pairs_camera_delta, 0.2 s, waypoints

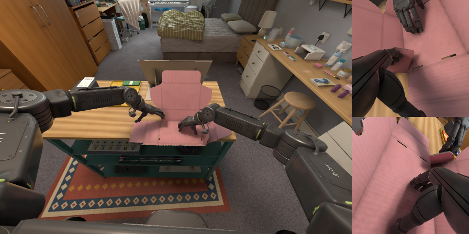R 66 81 704, 3 65 76, -94 -23 24, 80, tips 13 -7 104, 18 86 105, 3 85 105, -11 87 102, -23 86 87. L -142 20 690, -16 69 70, -92 15 -36, 81, tips 13 31 89, 18 -110 90, 3 -111 91, -10 -111 88, -26 -105 70. Base. Camera 1401, 0 -65 -76

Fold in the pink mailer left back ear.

R: position x=+2 y=+9 z=+8 rotation rx=-1.5 ry=+1.4 rz=-1.5 grip=+1 thumb thumb_x=+0 thumb_y=+0 thumb_z=+1 index index_x=+0 index_y=+0 index_z=+0 middle middle_x=+0 middle_y=+6 middle_z=+2 ring ring_x=+0 ring_y=+0 ring_z=+0 little little_x=+0 little_y=+0 little_z=+0 | L: position x=+0 y=-1 z=+2 rotation rx=-0.1 ry=+0.1 rz=+0.1 thumb thumb_x=+0 thumb_y=+0 thumb_z=+0 index index_x=+0 index_y=+0 index_z=+0 middle middle_x=+0 middle_y=-1 middle_z=-1 little little_x=+0 little_y=+0 little_z=+0 | base forward=+0 left=+0 turn_left=+0.0
